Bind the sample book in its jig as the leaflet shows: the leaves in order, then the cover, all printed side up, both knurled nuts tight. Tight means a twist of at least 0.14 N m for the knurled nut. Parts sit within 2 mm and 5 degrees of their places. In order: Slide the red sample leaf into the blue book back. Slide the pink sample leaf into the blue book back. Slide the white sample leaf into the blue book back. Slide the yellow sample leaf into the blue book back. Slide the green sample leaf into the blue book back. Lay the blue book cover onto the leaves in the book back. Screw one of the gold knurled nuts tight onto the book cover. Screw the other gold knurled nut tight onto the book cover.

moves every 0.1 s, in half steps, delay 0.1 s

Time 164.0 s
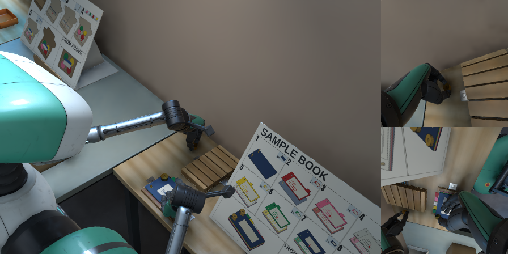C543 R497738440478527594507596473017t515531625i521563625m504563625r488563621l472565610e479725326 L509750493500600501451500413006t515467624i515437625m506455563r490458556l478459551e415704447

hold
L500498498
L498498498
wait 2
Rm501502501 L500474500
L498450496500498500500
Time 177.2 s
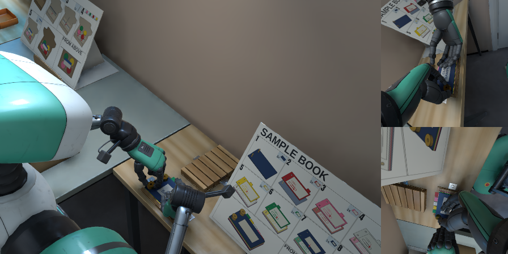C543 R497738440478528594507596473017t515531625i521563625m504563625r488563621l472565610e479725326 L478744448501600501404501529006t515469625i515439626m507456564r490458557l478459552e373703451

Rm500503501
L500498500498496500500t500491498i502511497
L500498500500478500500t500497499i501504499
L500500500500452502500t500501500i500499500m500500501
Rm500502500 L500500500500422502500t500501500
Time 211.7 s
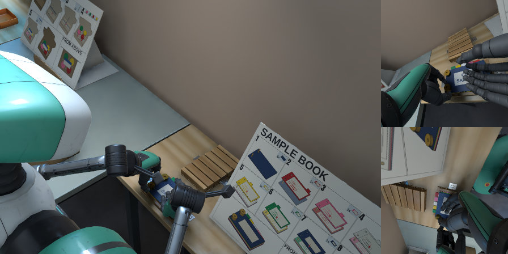C543 R497738440478528594507596473017t515531625i521563625m504563625r488563621l472565610e479725326 L478744449502600504471505404009t515470624i515436626m506456573r490460565l479461559e388721427

Rm500503501 L502500498502410502500i500506500l500500501
L502498500502442502500i500503499
L500500500502494502500t501492498i501510497m500500499r500500498l500499499
L500500500500542502500t502484495i503515494m500500497r500500497l501500497
L498500500500584502500t502481494i503518493l501500497
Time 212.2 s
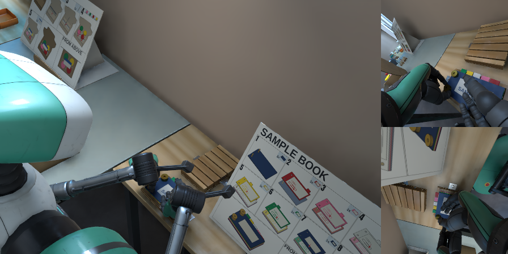C543 R497738440478528594507596473017t515531625i521563625m504563626r488563621l472565610e479725326 L478744448500600505501505400007t515469624i516438625m506456573r490459565l479461558e397723421

Rm500503500 L498500500500606500500m500500497r500500497l501499497
L498500500500616500500i502518494m500500497r500500497l501500497e386460575
L498500498500618500500t499483494i503518494m500500497l500500498
L500498498500620500500m500500497r500500497l500500498
R500500500500500500500 L500500500500486500500
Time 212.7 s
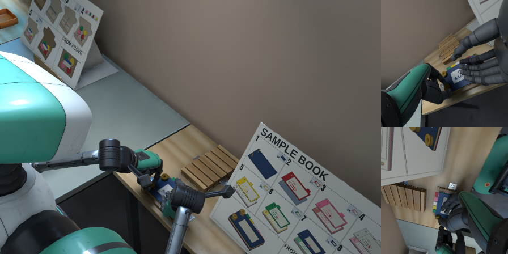C543 R497738440478528594507596473017t515531625i521563625m504563625r488563621l472565610e479725326 L478744448503600504418505443005t518467624i515438626m506456568r490460560l479461554e373712439

Lt497485495i503519493m500500497r500499497l500499498
hold
Lt503484495m500500497r500499498l500499498
hold
Rm500502500 Lt503486496i503515495m500500498
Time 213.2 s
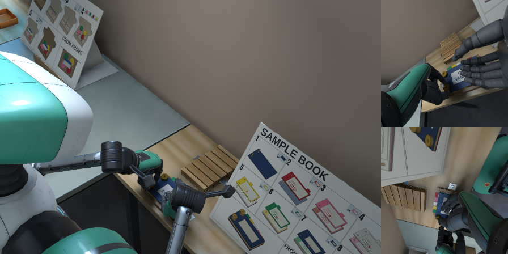C543 R497738440478528593507596473017t515531625i521563625m504564625r488563621l472565610e479725326 L478744448502600505436505424006t513468624i515439625m506456564r491459557l479459552e378717433

R500502500m500501500 L500500502500494500500t501495499i501506499m500500501
R500504500 L500500502500488500500t499500500i500499500r500500501l500500501
L500500502500482500500t499501500
Rm500501501 L500500502498476498500t499501500i499498500
L502500500496470500500t500502500i499498500
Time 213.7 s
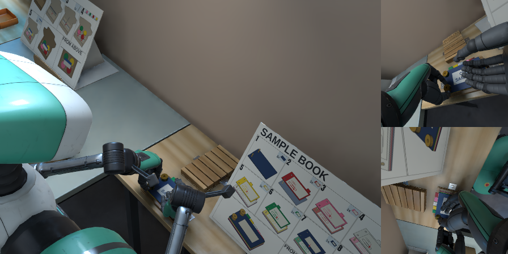C543 R497738440478528593507596473017t515531625i521563625m504563625r488563621l472565610e479725326 L478744449502600504445505417009t512470624i515436626m506456565r491459558l478459552e381719430

L504498500496462500500t500504500i499495500m500500501r500500501l500501501e539514481
R500502502 L504498500496446500500t502505500m500501505r500502503l501502503
L502498500498432500500t502503500i500498500r500502503l501502503
L502500498504436500500t502501500m500499504r500502503l500501505
L502500498510450500500m500499503r500500502l500499503
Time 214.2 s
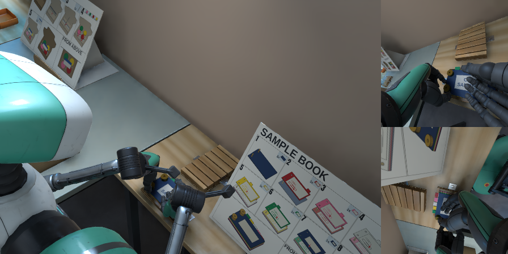C543 R497738440478528593507596473017t515531625i521563625m504563626r488563621l472565610e479725326 L479744448501600503489503401015t514474624i515432626m506456570r491461561l479461556e394723422

Rm500502500 L500502498508470502500m500500502r500500502l500500503
Lm500500502r500500502
L500500502m500500502l500500502
Lr499500502
hold
Rm499502500 Lm500500501r500499501
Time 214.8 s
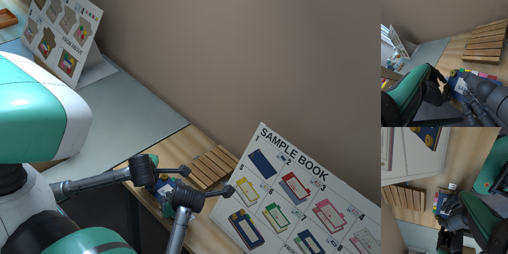C543 R497738440478528593507596473017t515531625i521563625m504562625r488563621l472565610e479725326 L479744448500600507502507400015t515474624i515432626m506456574r490460565l478461560e398724420

Lr500499501
hold
Lt500498500i500504499
Rm500503500 L498500500t500495500i500507499
L498500500500500498500i500506500
L498502502500502498500t500496500i500504500
Rm500503501 L498502500500504500500t500496500i500499500
L498500500500508500500t501496499i501506498
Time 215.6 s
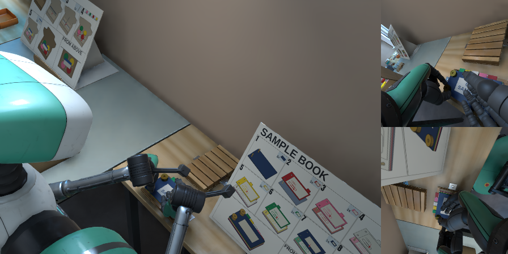C543 R497738440478528593507596473016t515531625i521563625m504562624r488563621l472565610e480725326 L478744448501600507501507400009t515470624i515438626m506456574r490460566l478461560e397724420

Rm500503501 L500500500500512500500t502486496i503516495m500500498r500499498l501500498
L500500502500518500500t503477491i505526490m500500497r500500497e480496517
Rm501503501 L500500500500522500500t503474489i505527488m500500497l501500497
L498500500500526500500t502473489i505527488m500500497r500500497
L498500500500528500500m500500497r500500497l501500497
